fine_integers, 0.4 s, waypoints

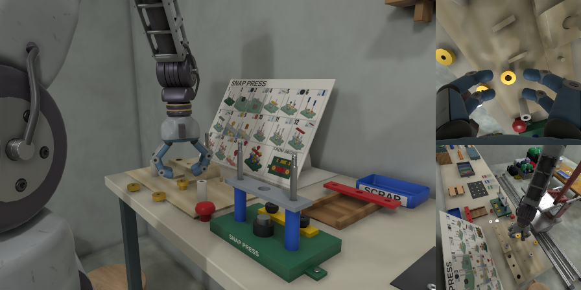R 682 326 862, 0 0 -100, 91 -41 0, 45, tips 18 -30 130, 18 31 130, -18 31 130, -18 -31 130. Camera 325 -316 1104, 57 79 -22, 81 -59 -2
68216,32621,86212,-26381,-17035,-41,4488,1799,-3036,13030,1842,3052,13049,-1842,3077,13029,-1842,-3053,13049

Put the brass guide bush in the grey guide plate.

68175,32514,83392,-26989,-16069,32,2882,1799,-2374,13031,1842,2106,13049,-1842,2131,13030,-1842,-2106,13049
